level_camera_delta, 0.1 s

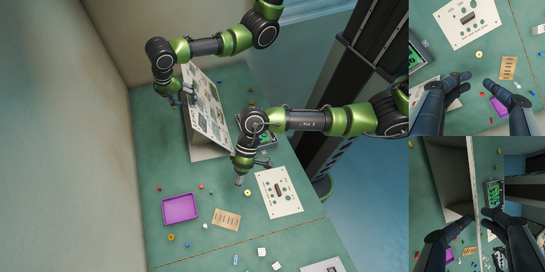R -118 669 564, 49 86 9, 85 -50 15, 14, tips 0 -16 145, 12 15 147, -12 14 147. L 60 758 304, 0 100 0, -35 0 -94, 20, tips 0 19 145, 12 -18 146, -12 -18 147. Base. Camera 926, -8 85 52, 100 9 0

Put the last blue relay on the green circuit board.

R500500500500500500490t500505500i500494500m500494500 L500500500500500500501t500500500i500500500m500500500 B500500500
